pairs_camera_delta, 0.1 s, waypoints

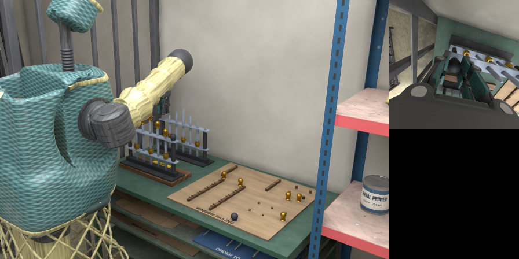R -176 -107 2336, -1 94 34, 77 22 -60, 26. Base. Camera 915, 0 -94 -33

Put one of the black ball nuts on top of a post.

position x=-1 y=+6 z=+2 grip=-25 | base forward=+0 left=+0 turn_left=+0.0
